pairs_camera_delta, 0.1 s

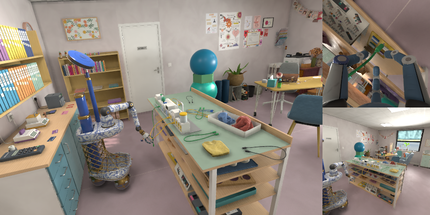R -129 453 2296, 67 72 19, -25 -2 97, 44, tips 0 -30 146, 26 15 147, -26 15 146. Base. Camera 1660, -8 -93 -36

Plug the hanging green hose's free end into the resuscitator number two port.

position x=-7 y=+8 z=-3 rotation rx=+1.4 ry=-2.0 rz=+3.6 grip=-1 thumb thumb_x=+0 thumb_y=+1 thumb_z=+0 index index_x=+0 index_y=+0 index_z=+0 middle middle_x=+0 middle_y=+0 middle_z=+0 | base forward=+0 left=+0 turn_left=+0.0
